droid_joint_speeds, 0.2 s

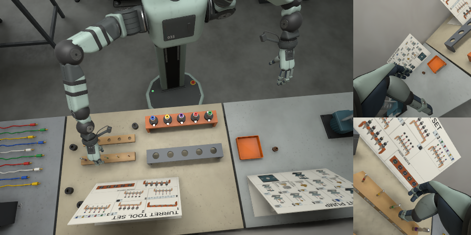R joints 123 46 0 82 2 -1 -38, 553 -484 108, 0 0 -100, 98 -17 0, 37, tips 12 13 105, 19 67 107, 5 57 103, -8 34 55. L joints 156 -14 -59 124 -56 -11 -15, 430 344 355, 0 0 -100, -100 0 0, 81, tips 13 10 103, 18 -89 104, 3 -89 105, -11 -90 102. Torso joints 760. Base. Camera 785 -162 1087, -33 7 -94, 23 97 0

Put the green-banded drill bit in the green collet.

[0.00, 0.00, 0.00, 0.00, 0.00, 0.00, 0.00, 0.31, 0.004, -0.070, -0.009, -0.013, 0.065, -0.013, 0.003, -0.061, -0.136, 0.000, 0.000, 0.000, 0.00, 0.00, 0.00, 0.00, 0.00, 0.00, 0.00, 0.00, 0.000, 0.000, 0.000, 0.000, 0.000, 0.000, 0.000, 0.000, 0.000, 0.000, 0.000, 0.000, 0.000, 0.000, 0.000, 0.00]
